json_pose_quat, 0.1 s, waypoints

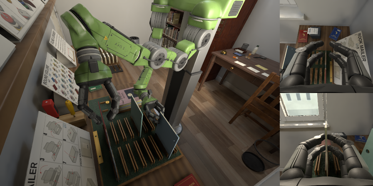R 381 408 183, 1 100 0, 100 -1 0, 0, tips 19 -7 146, 18 7 146, -18 7 146, -18 -7 146. L 645 485 414, 1 67 -74, 100 -1 0, 14, tips 18 15 147, 18 -15 147, -18 -15 146, -18 15 147. Base. Camera 655 717 695, -33 -67 -66, -91 40 5
{"right": {"position": [0.381, 0.408, 0.183], "rotation": [0.500, -0.501, -0.498, -0.501], "gripper": 0.000, "thumb": [0.019, -0.007, 0.146], "index": [0.018, 0.007, 0.146], "middle": [-0.018, 0.007, 0.146], "ring": [-0.018, -0.007, 0.146]}, "left": {"position": [0.645, 0.485, 0.414], "rotation": [0.252, -0.663, -0.658, -0.255], "gripper": 0.014, "thumb": [0.018, 0.015, 0.147], "index": [0.018, -0.015, 0.147], "middle": [-0.018, -0.015, 0.146], "ring": [-0.018, 0.015, 0.147]}, "base": [0.000, 0.000, 0.000]}

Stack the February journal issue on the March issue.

{"right": {"position": [0.381, 0.389, 0.211], "rotation": [0.500, -0.502, -0.498, -0.501], "gripper": 0.001, "thumb": [0.019, 0.017, 0.132], "index": [0.018, -0.026, 0.124], "middle": [-0.018, -0.027, 0.123], "ring": [-0.018, 0.026, 0.123]}}
